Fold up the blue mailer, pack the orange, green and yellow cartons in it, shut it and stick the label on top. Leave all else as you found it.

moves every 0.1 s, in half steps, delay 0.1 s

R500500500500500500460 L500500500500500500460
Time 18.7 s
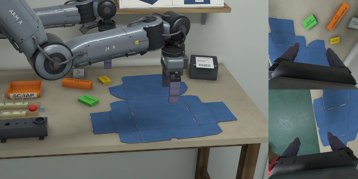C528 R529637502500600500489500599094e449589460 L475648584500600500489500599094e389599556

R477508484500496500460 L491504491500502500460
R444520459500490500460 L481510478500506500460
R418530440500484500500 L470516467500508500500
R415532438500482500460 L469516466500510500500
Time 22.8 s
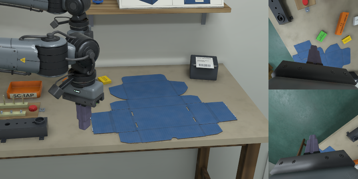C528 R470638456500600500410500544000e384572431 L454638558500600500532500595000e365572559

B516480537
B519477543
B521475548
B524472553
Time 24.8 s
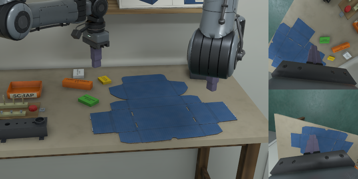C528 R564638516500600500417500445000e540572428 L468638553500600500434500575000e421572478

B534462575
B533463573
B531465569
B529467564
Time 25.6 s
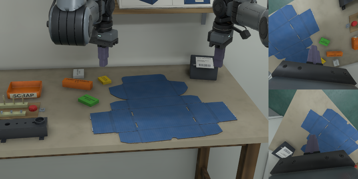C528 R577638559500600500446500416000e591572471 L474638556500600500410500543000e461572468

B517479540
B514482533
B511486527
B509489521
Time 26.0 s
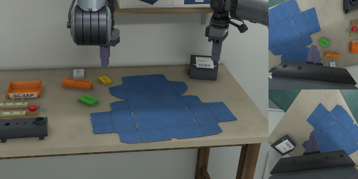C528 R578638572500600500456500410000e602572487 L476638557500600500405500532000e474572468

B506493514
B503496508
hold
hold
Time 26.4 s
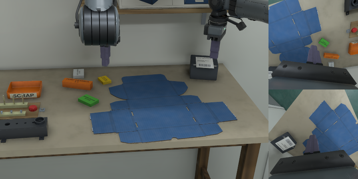C528 R577638577500600500459500409000e606572493 L476638557500600500404500529000e478572468

hold
hold
R497546508 L499546507500518500500
R493594514 L495594513500536500500
R495610518 L493610519500542500500
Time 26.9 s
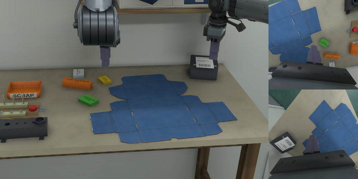C528 R576642577500600500459500409000e608573495 L476642557500600500406500534000e476572469

R495608518 L496608515502542499500
R496608515 L495606513502540499500
R497606512501498502500 L494604511499534498500
R500598509 L497600508499522498500
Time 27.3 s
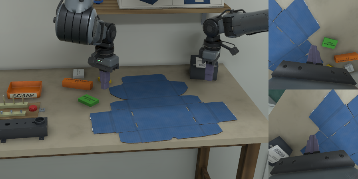C528 R575666581500600500459500409000e617575510 L474666561500600500421500561000e462575480

R500586504 L500586504502510499500
R500556500 L500556500
R499526498 L499526498
R499512498 L502512499
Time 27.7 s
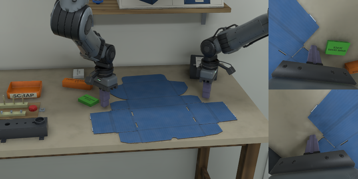C528 R575684582500600500460500408000e614577520 L474684562500600500428500569000e459576491

R499508498 L500508500
R498506501 L501506502
R498508501 L501508502
L501510502
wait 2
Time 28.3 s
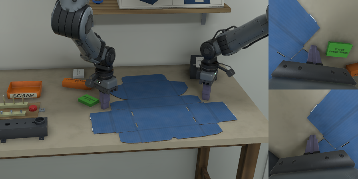C528 R575686582500600500460500408000e614577521 L474686562500600500428500569000e459576492

R496504502 L501506502
R494502501 L503502503
R488500499 L509500505
R482500499 L513500505
R482500499 L515500504
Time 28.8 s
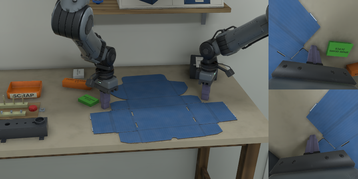C528 R574686582500600500460500408000e614577521 L475686562500600500428500569000e459576492

R483500497 L512500501
R490496498 L509496500
R492490497 L509490500
R490482498 L510482502
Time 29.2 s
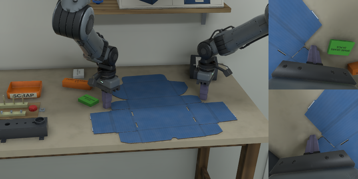C528 R573685581501600500460500409000e613577521 L476685562499600500428499569000e460576492

R488474497 L512474503
R483464497 L517464503
R482464495 L520464504
R499496498 L502496499
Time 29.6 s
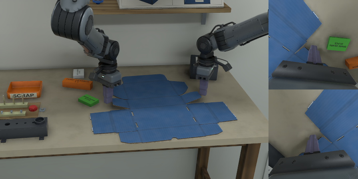C528 R571679581501600500460501409000e614576518 L477679563499600500428499569000e459576490

R519530503 L483530497
R519540503 L483540497
R508532503 L493530499
R493518499 L506516499
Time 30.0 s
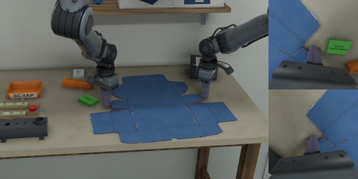C528 R574684582500600500460500408000e614577520 L475684562500600500428500569000e459576491

R486502498 L512502501
R488484499 L512486501
R490470498 L512472501
R485460496 L515460504
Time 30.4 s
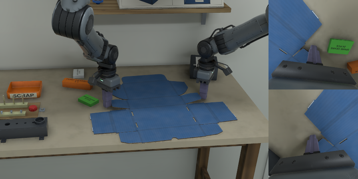C528 R572683581500600500460500408000e613577520 L477683562500600500428500569000e459576492

R478456495 L522454505
R466456493 L534456507
R456462491 L544462509
R449474488499500503500 L552474509499500498500
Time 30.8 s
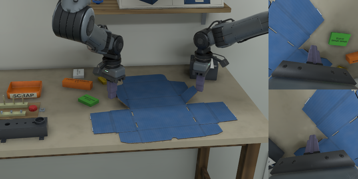C528 R566674580500600500460500408000e614576517 L482674564500600500428500569000e460576488

R442488489498500505500 L560488510500500496500
R440498488499500507500 L560500512501500493500
R442508489499500507500 L558508511502500490500
R447520489497500508500e464504503 L555520510502500490500
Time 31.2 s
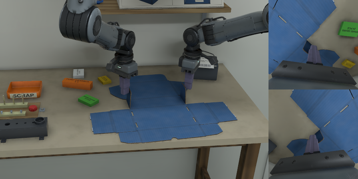C528 R554672578496600499460498408000e610577516 L495672566504600501428502569000e465577489

R449530490498500510500 L551530510502500490500
R459540492499500507500 L539540509
R471544493500500504500 L529544507500500496500
R483538497 L517538503501500497500
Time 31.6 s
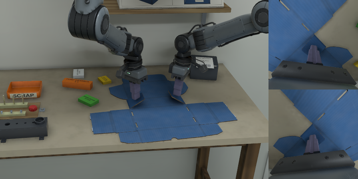C528 R544679576491600498460494408000e602578519 L505679568509600502428506569000e470578495

R490530498 L510530502
R495518498 L504518500
R497510499 L503510501
hold
R499502498 L502502499
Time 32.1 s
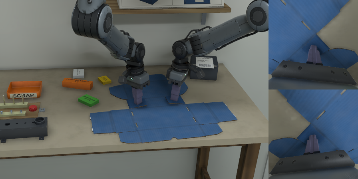C528 R542684575490599498460494409000e599578522 L506684568510599502428506569000e471578499

R504466498 L497466499
R509424500 L490424498
R522410499 L480410489
R537420494 L469420481
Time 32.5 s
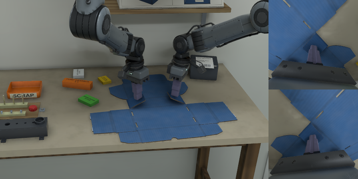C528 R543676575490599498460494408000e602578518 L506676568510599502428506569000e470578494

R564458486500500496500 L446458463499500503500
R589496477 L427496445498500505500e476484443
R600514473500500496500 L418514436498500505500e470482443
R601516472501500493500 L418516436498500505500e467480447
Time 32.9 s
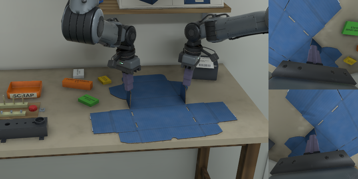C528 R556666573491600498460495408000e611576508 L495666561509600502428505569000e466575481

R599516475501500493500 L417516439499500507500e464478450
R599516475502500495500 L420516440499500507500
R598516473500500496500 L421516437
R598516473500500496500 L421518437500500504500
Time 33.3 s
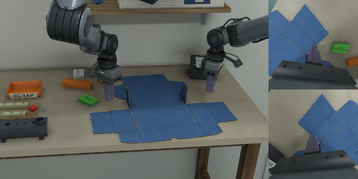C528 R578669567496600499460498408000e621571500 L477669547504600501428502569000e459571470

R592524476502500495500 L423524441498500505500
R584534477502500495500e529484491 L430534448498500505500
R556554488 L455554468
R524566494 L480566485
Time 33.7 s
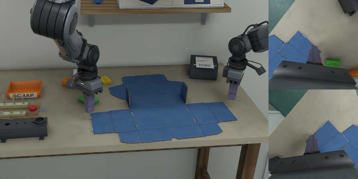C528 R598675561499600500460500408000e629567496 L461675534501600500428501569000e452566464

R507544501 L495544498
L500514500
R499502498
L500500500
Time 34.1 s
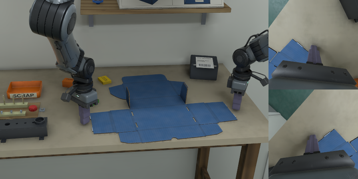C528 R601684561500600500460500408000e629568500 L458684532500600500428500569000e451567468

R498500501
R497504499 L503504501
R494508496 L504508500
R490508498 L509508500
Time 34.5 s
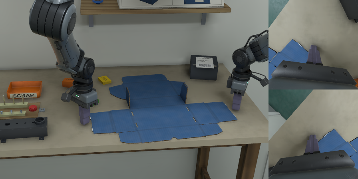C528 R601685560500600500460500408000e628569500 L458684532500600500428500569000e451568468

R488506497 L512506503
R489502496 L512502503
R490500498 L512500503
R493496499 L510496502
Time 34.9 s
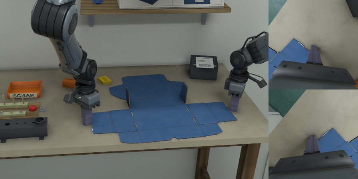C528 R599686560500600500460500409000e628569501 L460686533500600500428500569000e452568469

R492490497 L510490502
R490482498 L510482502
R488474497 L512474503
R478460495 L521460504
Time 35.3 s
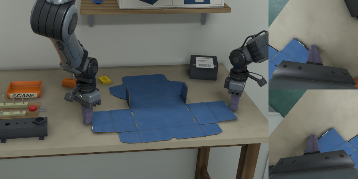C528 R599684560501600500459501409000e628568500 L460684533499600500428500569000e452568468

R473456494 L526456504
R495494498499500503500 L506494499
R521536504 L480536494
R520546504 L479546496
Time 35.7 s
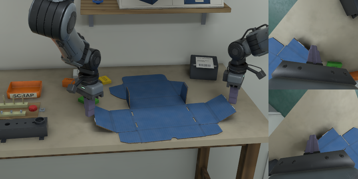C528 R597678559501600500459501409000e629567497 L462678533499600500428500569000e452566465

R508536503 L493536499
R496520500 L507520501
R488502499 L513502501
R488484497 L510484502
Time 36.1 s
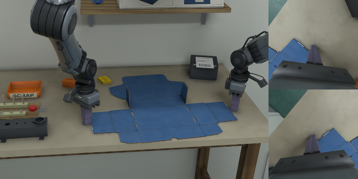C528 R599685560500600500459500409000e628569501 L460685533500600500428500569000e452568469

R487470495 L512470501
R482460495 L519460503
R473454494 L526454504
R461456491 L539456509
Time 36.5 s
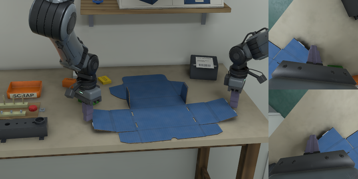C528 R598680560501600500459501409000e629568498 L461680533499600500428500569000e452567466

R449462488 L551462510e517498484
R437474487500498504500 L563474513e523504492
R430490486499498507500 L570488514503502492500
R437502487497500508500 L565502512503500492500
